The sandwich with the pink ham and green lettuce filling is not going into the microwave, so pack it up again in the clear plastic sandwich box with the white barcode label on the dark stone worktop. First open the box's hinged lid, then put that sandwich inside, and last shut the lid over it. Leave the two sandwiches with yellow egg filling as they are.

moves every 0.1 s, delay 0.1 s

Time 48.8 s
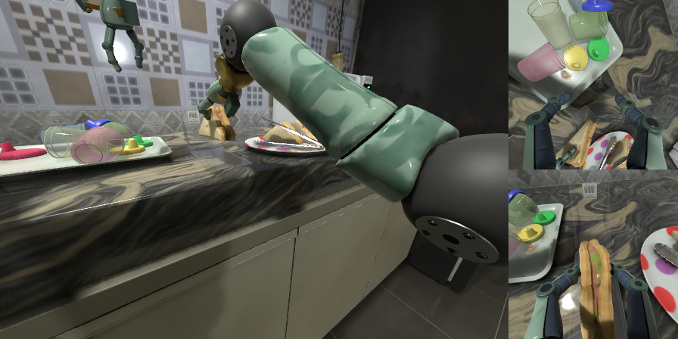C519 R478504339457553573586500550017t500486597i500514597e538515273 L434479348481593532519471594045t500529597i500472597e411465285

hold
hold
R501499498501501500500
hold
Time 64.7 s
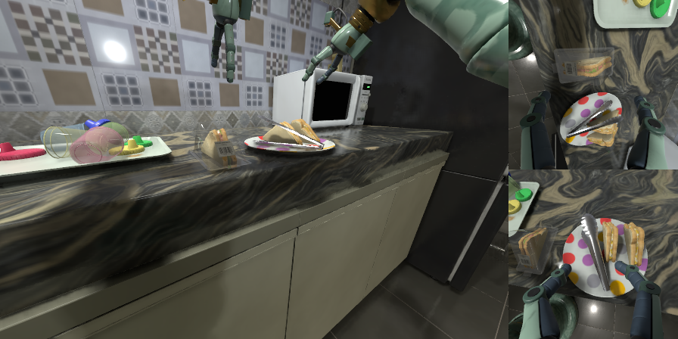C519 R530485349453571553574500567046t500472597i500528597e564493278 L485484329481593532461463584083t500549596i500450596e433448294

done
